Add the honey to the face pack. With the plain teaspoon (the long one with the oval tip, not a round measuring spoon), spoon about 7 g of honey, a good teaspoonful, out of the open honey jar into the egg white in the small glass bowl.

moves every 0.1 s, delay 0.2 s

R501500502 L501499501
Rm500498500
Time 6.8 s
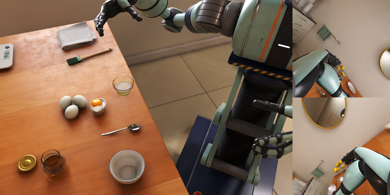C547 R476615432529510405404506471096t515488623i521606624m504606625r487607622e529670525 L558620344404513524525504597096t515512623i521394624m504394625r487393622e652685351

Ri498500500m500481499r500489501
Ri496500500m500456485r500458494
Ri495500500m502445462r502437467 L500499502
Rm502460457r503450448
Ri498500500m502483470r502479458
Rr501497480
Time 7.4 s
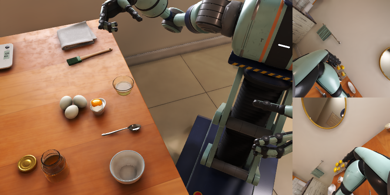C547 R476615432529510405404506471076t515488623i517605624m505552599r488549602e529670525 L558620344404513524525503597096t515512623i521394624m504394625r487393622e652685351

Rm500499494r500499493
Ri499500500m500500495r500500495
R498498501t500503501i500496501
R495497501t500507501i500493501
R494498501t500510501i500491501
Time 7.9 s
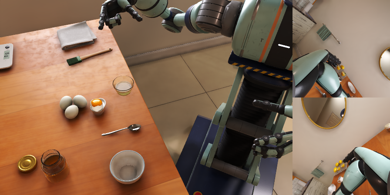C547 R475615432529510405404506471072t515488623i515605624m506543575r490540567e529670525 L558620344404513524525503597096t515512623i521394624m504394625r487393622e652685351

Rt500511500i500491500
Rt500509499i500490496
Rt500509494i500490491
Rt500510488i500490487
Rt501511484i501491487
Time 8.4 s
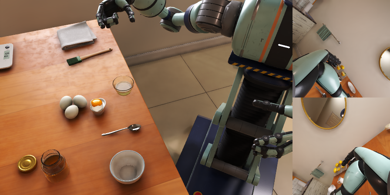C547 R474614432529511405404506471048t515503624i515588623m506543574r490540566e527669525 L558620344404513524525503597096t515512623i521394624m504394625r487393622e652685351

Rt501509488i501491492
R501499503t500509493i501491496
R501499504t500510498i501490499
Rt501511499i501495499
R500499502t501508500i501495500
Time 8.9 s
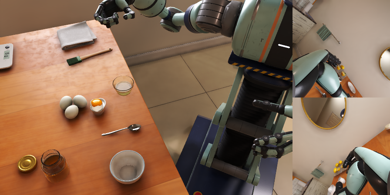C547 R474614432529511405404506471024t516519607i517573608m506543574r490540566e527669525 L558620344404513524525503597096t515512623i521394624m504394625r487393622e652685351

Rt500498500i500497499r500500499
Rt500493500i499500500
Rt500498500i500498500
R500499502t500503500
R498499502499501500500r500500501
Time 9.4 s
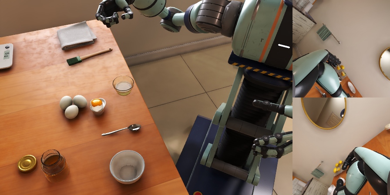C547 R474614432529510405404506471018t517522606i517567607m506543574r490540566e527669525 L558620344404513524525503597096t515512623i521394624m504394625r487393622e652685351

R494498501498502501500t500504500
R491497500498503502500t501508497i502492497m500500498r500500499
R488496500497504502500t500499500i500499500m500501500r500501500
R484495500496505502500t500499500m500500501r501500500
R481494500495506503500t500498501i499504501r500500501
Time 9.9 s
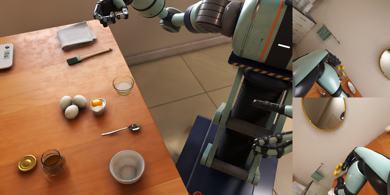C547 R471613432526509404403504474007t517530605i519561606m506543573r490540566e526670524 L558620344404513524525503597096t515512623i521394624m504394625r487393622e652685351

R479492500494507504500
R477491500493508505500i500501500
R476491500493509505500
R475490499493510506500
R475488499492510507500
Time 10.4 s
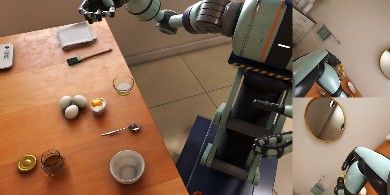C547 R459609430514500401401495486011t517528606i518565607m506543574r490540566e522671522 L558620344404513524525503597096t515512623i521394624m504394625r487393622e652685351

R475487499492509509500
R475486499492509510500
R478486497491509512500e479502485
R481485496491509513500e479501485
R485484494492508514500e478501482
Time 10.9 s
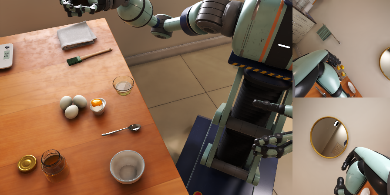C547 R445602428498487401402479504011t517528606i518565607m506543574r490540566e516673516 L558620344404513524525503597096t515512623i521394624m504394625r487393622e652685351

R489483492493506516500e477503479
R493484490494505518500e476504477
R498485487495504519500e477504476
R504486483496503521500e477503474
R510488480497501522500
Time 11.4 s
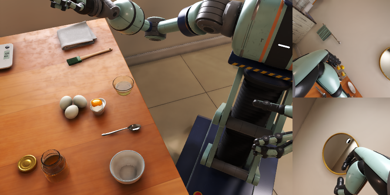C547 R438593422493473404414453520011t517528606i518565607m506543574r490540566e508672511 L558620344404514524525503597096t515512623i521394624m504394625r487393622e652685351

R515491476499499523500
R519495473502497524500e477498477
R524500469504496525500
R528506466506494525500e479496478
R531512465508493525500e480494479
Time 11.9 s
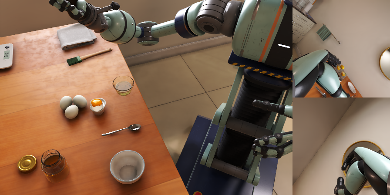C547 R446589409507471405440422519011t517528606i518565607m506543574r490540566e499672502 L558620344404514524525503597096t515512623i521394624m504394625r487393622e652685351

R532520464510492525500e481492480
R531526465513491525500e481491481
R530533467515490524500e481489481
R527539469517490523500e482489482
R524544472519490523500e482487483
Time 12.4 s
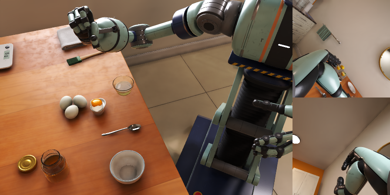C547 R463600389530497405481402497011t517528606i518565607m506543574r490540566e491670494 L558620344404513524525503597096t515512623i521394624m504394625r487393622e652685351

R520549477521491522500e483487484
R515552481523492520500e484487484
R510553486524493519500e485487485
R505553492524493518500e486486486
R501552498524494516500e487486486
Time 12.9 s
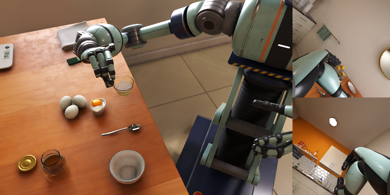C547 R474627376537544418522410462011t517528606i518565607m506543574r490540566e485665488 L558620344404513524525503597096t515512623i521394624m504394625r487393622e652685351

R496549502524496515500e488487488
R493546506523497514500e488488487
R490543510523498513500e489488488
R488538513522499512500e490488488
R487533515520499511500e491490488
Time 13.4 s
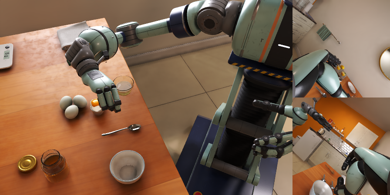C547 R472656377525583450548444433011t517528606i518565607m506543574r490540566e481660485 L558620344404513524525503597096t515512623i521394624m504394625r487393622e652685351

R487529516519500510500e491491488
R487525516517501508500e492492489
R488520516515501507500e493493489
R489516515513501507500e494494489
R491513514511502506500e495495490
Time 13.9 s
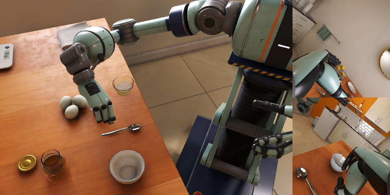C547 R463673386509598482555480419011t517528606i518565607m506543574r490540566e478656483 L558620344404513524525503597096t515512623i521394624m504394625r487393622e652685350

R493510512509502504500e496497490
R495507510507501503500e497499491
R497504508504500502500e497500490
R499502505502500501500
hold
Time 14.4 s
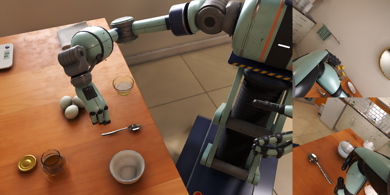C547 R458679392501600499554499416011t517528606i518565607m506543574r490540566e477653482 L558620344404513524525503597096t515512623i521394624m504394625r487393622e652685351

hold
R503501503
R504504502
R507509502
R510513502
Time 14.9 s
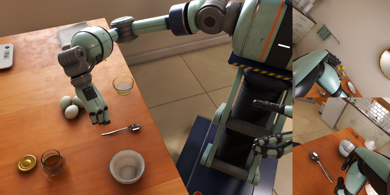C547 R458680392500600500554500416011t517528606i518565607m506543574r490540566e477653482 L558620344404513524525503597096t515512623i521394624m504394625r487393622e652685351

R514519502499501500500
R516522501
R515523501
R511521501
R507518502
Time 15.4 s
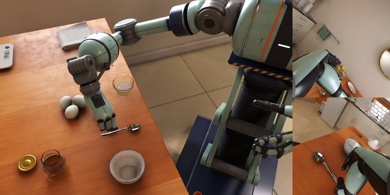C547 R464689391500600500554500416011t517528606i518565607m506543574r490540566e479658485 L558620344404513524525503597096t515512623i521394624m504394625r487393622e652685351

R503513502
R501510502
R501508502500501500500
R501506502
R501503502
